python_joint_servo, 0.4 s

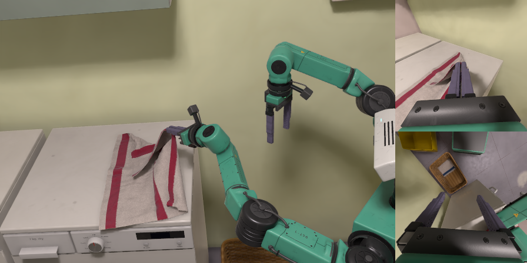R joints 147 7 -138 45 -28 111 -156, 446 -66 1054, 0 0 -100, 0 100 0, 80. L joints 105 19 -100 63 46 -39 -116, 771 67 1017, 94 -15 -30, -15 -99 0, 2. Torso joints 540. Camera -108 875 1799, 57 -60 -56, -76 -64 -8
right.servo_j([2.564, 0.123, -2.413, 0.778, -0.490, 1.932, -2.728])
right.gripper.move(0.080)
left.servo_j([1.837, 0.331, -1.750, 1.105, 0.804, -0.680, -2.023])
left.gripper.move(0.002)
torso.move(0.540)

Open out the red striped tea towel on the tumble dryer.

left.servo_j([1.856, 0.315, -1.721, 1.255, 1.046, -0.815, -2.172])
left.gripper.move(0.000)
